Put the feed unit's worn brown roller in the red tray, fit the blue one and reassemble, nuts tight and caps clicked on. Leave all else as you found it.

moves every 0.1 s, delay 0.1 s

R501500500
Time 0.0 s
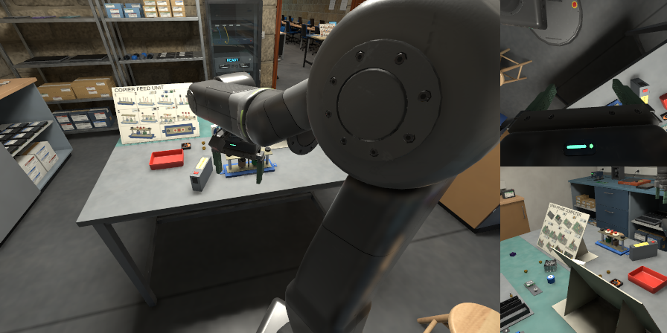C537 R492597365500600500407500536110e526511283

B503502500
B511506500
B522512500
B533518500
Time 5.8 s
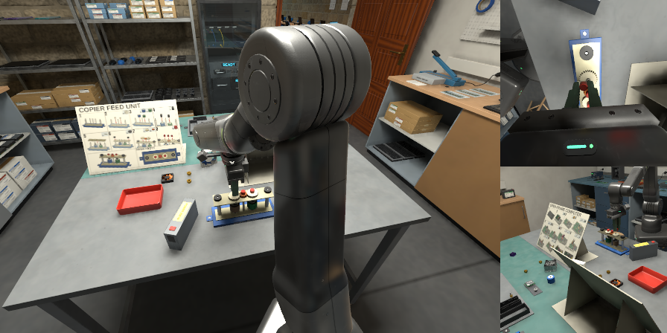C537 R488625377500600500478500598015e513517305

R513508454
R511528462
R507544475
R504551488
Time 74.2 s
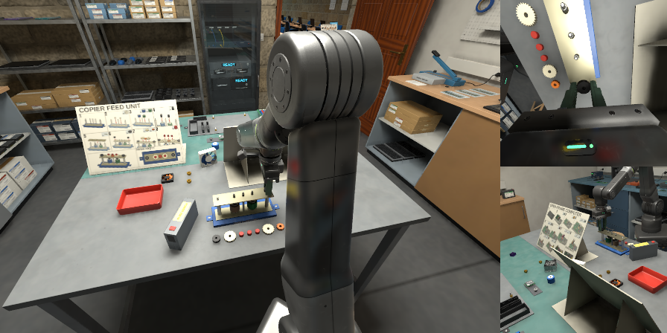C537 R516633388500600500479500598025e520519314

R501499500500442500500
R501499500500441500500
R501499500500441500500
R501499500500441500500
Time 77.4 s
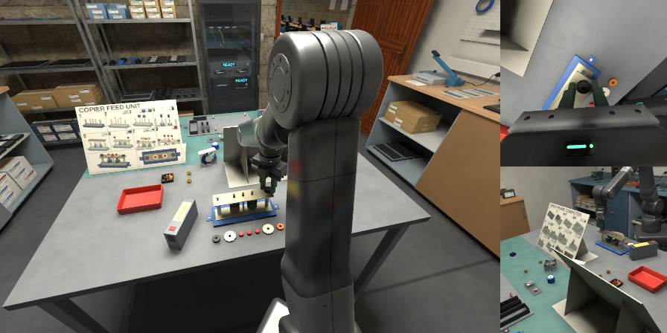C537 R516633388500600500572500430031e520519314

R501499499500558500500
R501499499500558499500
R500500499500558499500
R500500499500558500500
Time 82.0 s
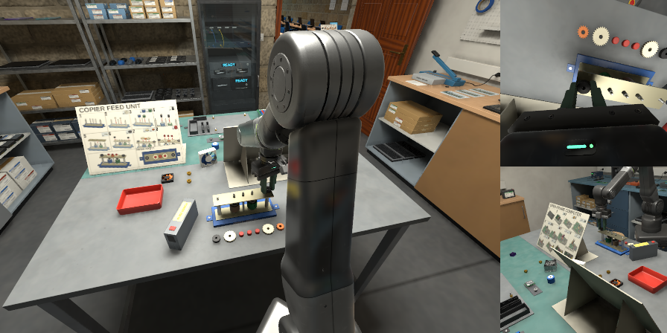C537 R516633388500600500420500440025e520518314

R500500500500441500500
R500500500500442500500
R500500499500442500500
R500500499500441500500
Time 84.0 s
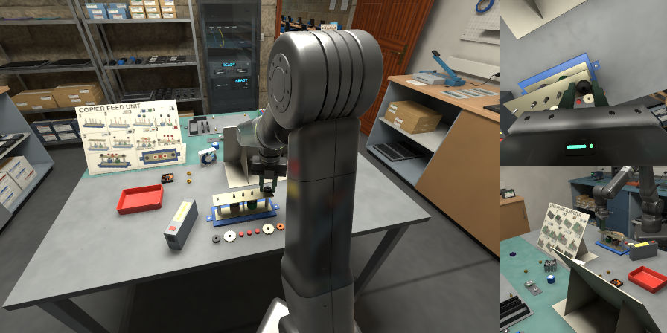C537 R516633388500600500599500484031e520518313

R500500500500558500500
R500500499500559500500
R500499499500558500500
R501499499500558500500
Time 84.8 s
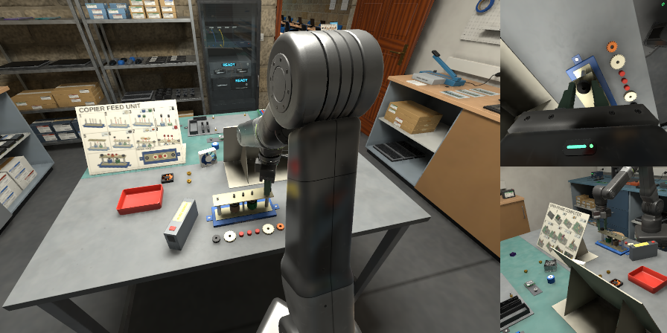C537 R516633388500600500470500405031e520519314

R501499499500558500500
R501500499500559500500
R501500499500559500500
R500499499500558500500
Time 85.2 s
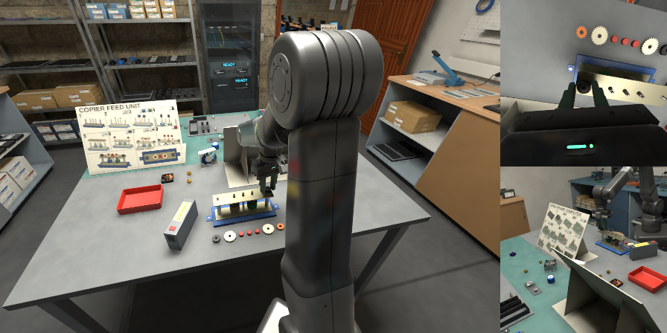C537 R516633388500600500407500463031e520519314

R500499499500558500500
R500499499500558500500
R501500499500558500500
R501499499501558500500
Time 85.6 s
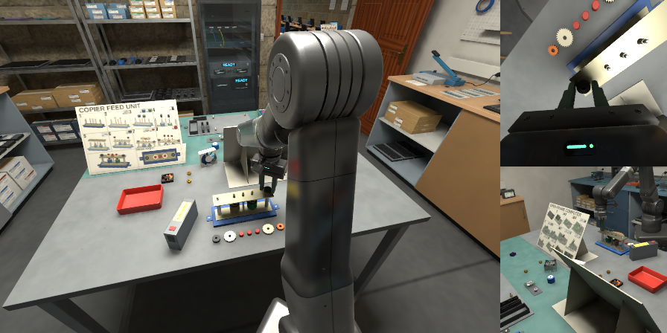C537 R516633388500600500413500549031e520519314

R501499499501558500500
R500499499500558500500
R500500499500558500500
R501500499500559500500
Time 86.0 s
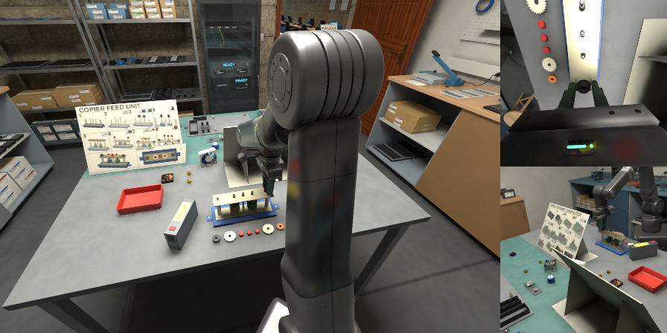C537 R516633388500600500482500598031e520518314

R501499499500559500500
R501499500501556500500
R500500499501546500500
R500499499500533500469
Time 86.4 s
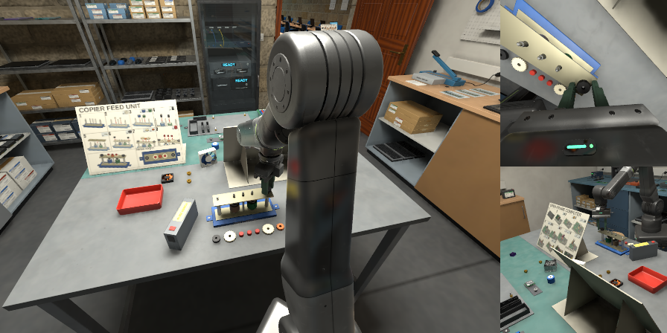C537 R516633388500600500564500577031e520518314

R500499499500519500500
R501500499500509500500
hold
hold
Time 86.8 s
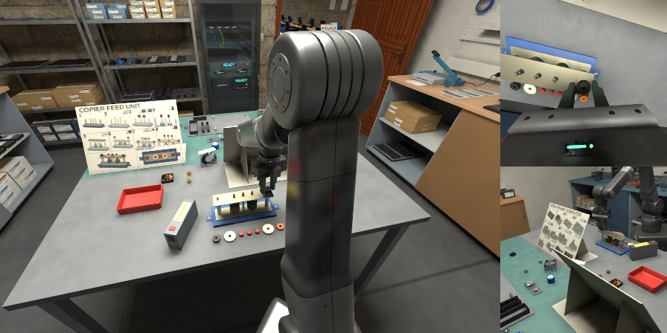C537 R516633388500600500586500551027e520518314

hold
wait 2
R501499499500488500500
R501499499500473500500
R501499499500459500500
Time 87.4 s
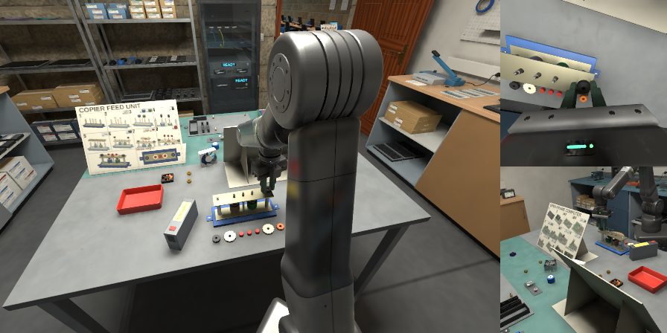C537 R516633388500600500583500556024e520519314

R501499499500448500500
R501499499500443500500
R501499499500441500500
R501499499500441500500
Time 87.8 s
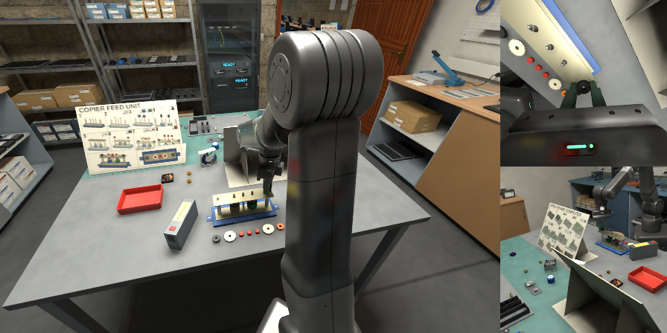C537 R516633388500600500524500597024e520518313

R501499499500441500500
R501499499500442500500
R501499499500442500500
R501499499500441500500
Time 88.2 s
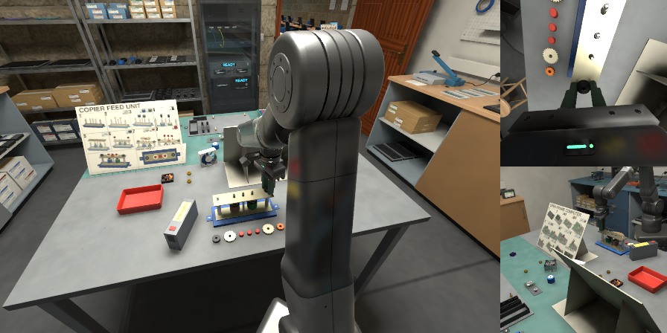C537 R516633388500600500439500579024e520518313

R501499500500441500500
R501499500500441500500
R501499500500441500500
R501499500500442500500
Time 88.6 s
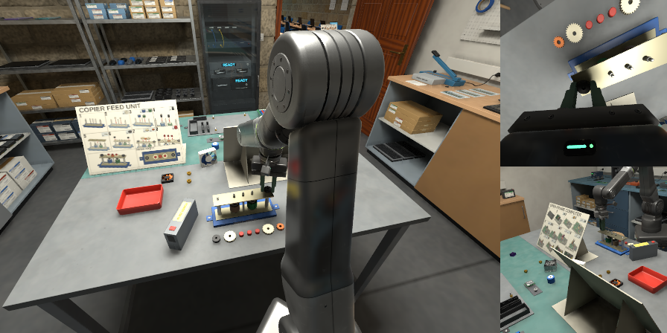C537 R516633388500600500400500502024e520518313

R501499500500442500500
R501499499500441500500
R501499499500441500500
R501499499500442500500
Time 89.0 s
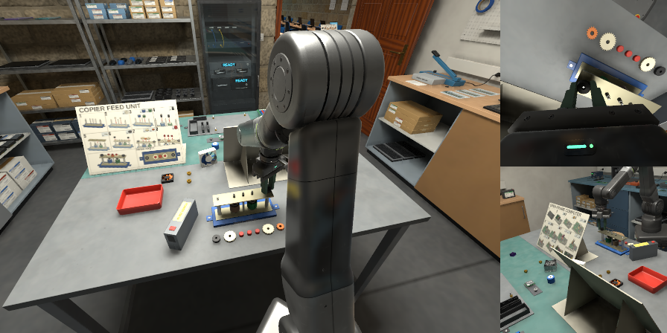C537 R516633388500600500435500424024e520518313

R500499499500442500500
R500499499500441500500
R501499499500441500500
R501499499500441500500
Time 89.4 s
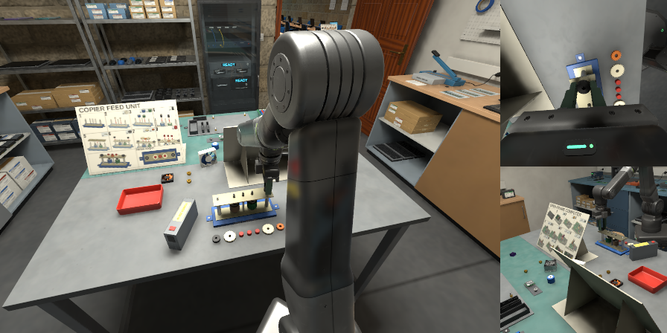C537 R516633388500600500518500402024e520518313

R501499499500441500500
R501499499500442500500
R501499499500444500500
R501499499500453500500
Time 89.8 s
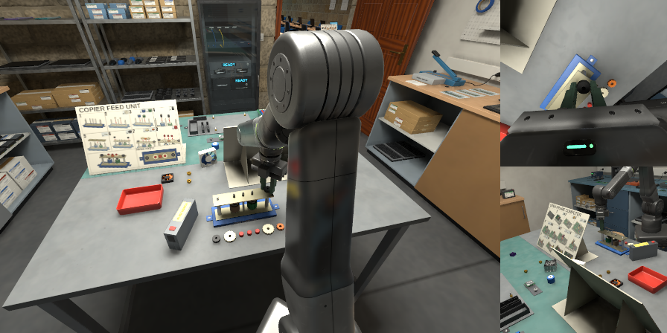C537 R516632388500600500588500452024e520518313

R501499499500466500510
R501499499500482500506
hold
hold
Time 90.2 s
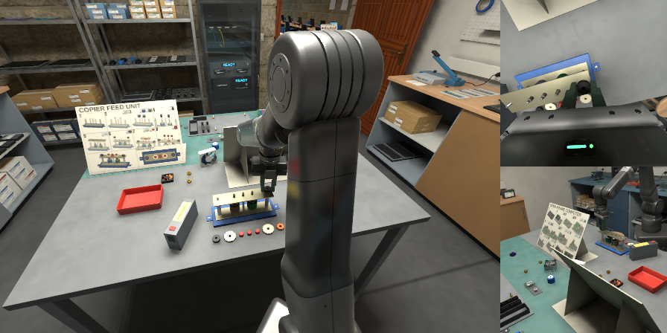C537 R516632388500600500600500503024e520518313

hold
hold
R500500499500502500500
R500500499500512500500
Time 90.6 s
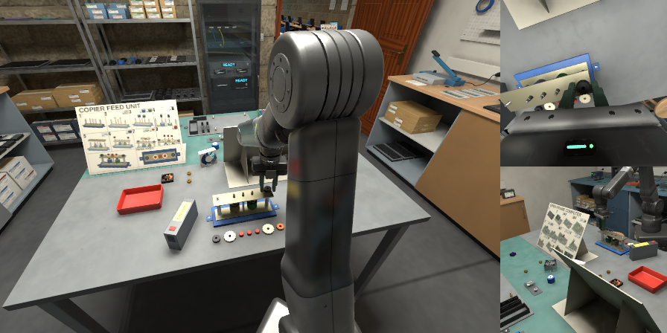C537 R516632388500600500600500503030e520518313

R500499499500525500500
R501499499501541500500
R501499499501553500500
R500499499500557500500
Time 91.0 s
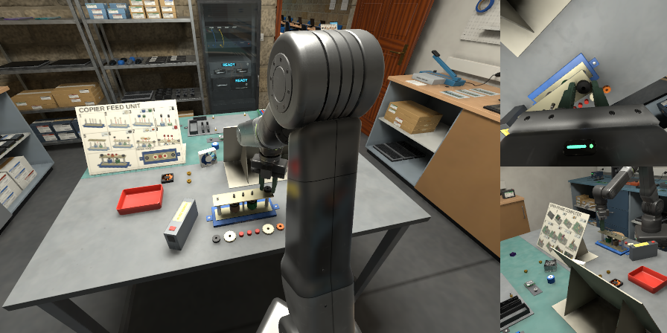C537 R516632388500600500590500457030e520518313

R500500499500558500500
R501500499500558500500
R501499499500558500500
R500499500500558500500
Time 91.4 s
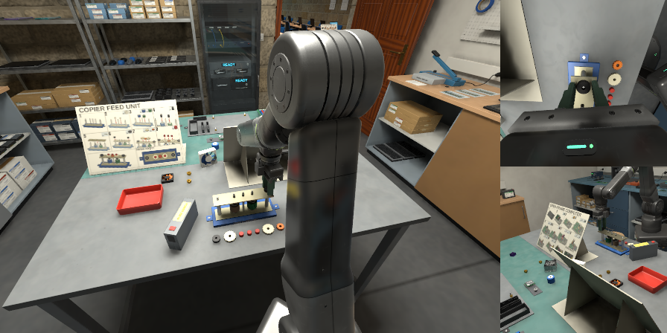C537 R516632388500600500524500403030e520518313

R500500499500558500500
R501500499500558500500
R501499499500559500500
R500499499500559500500
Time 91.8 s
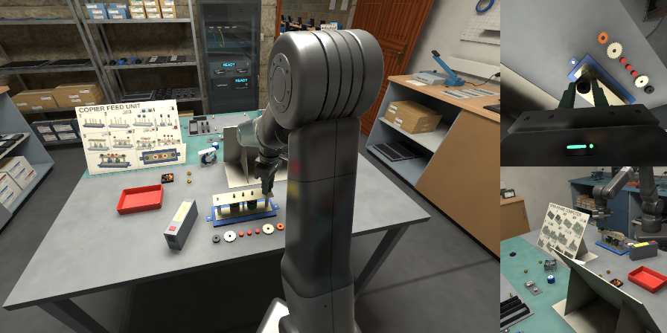C537 R516632388500600500440500420030e520518314

R500499499500558500500
R501499499500558500500
R501499499500558500500
R501500499500558500500
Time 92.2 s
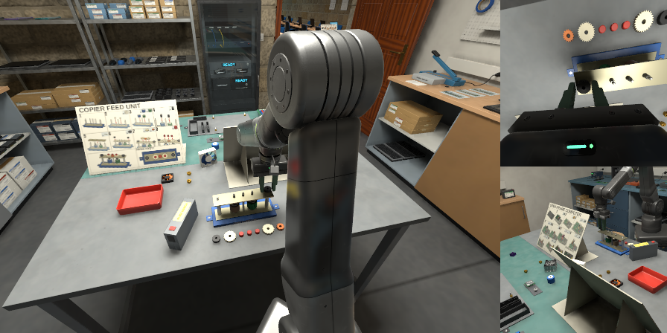C537 R516632388500600500400500496030e520518313

R500500499500558500500
R500499499500558500500
R500499499501558500500
R501499499501558500500
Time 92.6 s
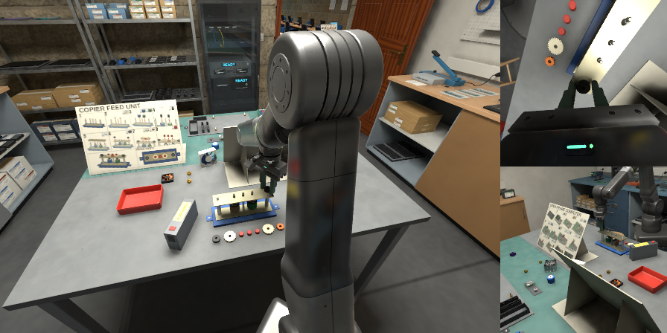C537 R516632388500600500433500575030e520519314

R501500499500559500500
R501500499500559500500
R500499499500558500500
R500499499500558500500
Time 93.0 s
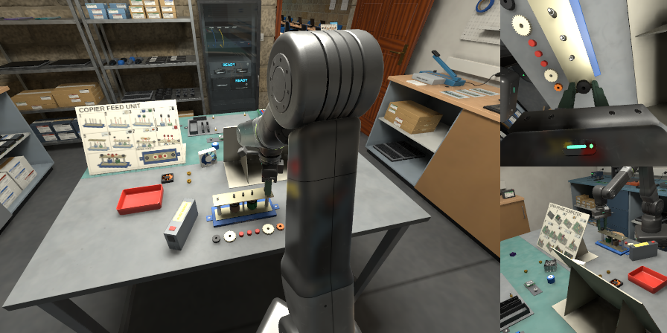C537 R516632388500600500516500599030e520518313

R501499499501556500500
R501500499501546500500
R501499499500533500469
R500500499500520500500
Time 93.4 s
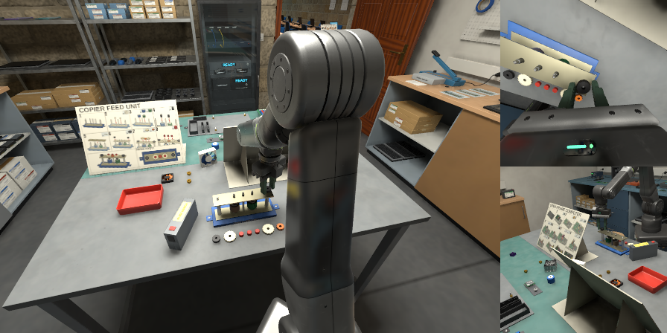C537 R516632388500600500579500561030e520518313

R500500499500509500500
hold
hold
R501500499500500500500
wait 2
R501500499500488500500
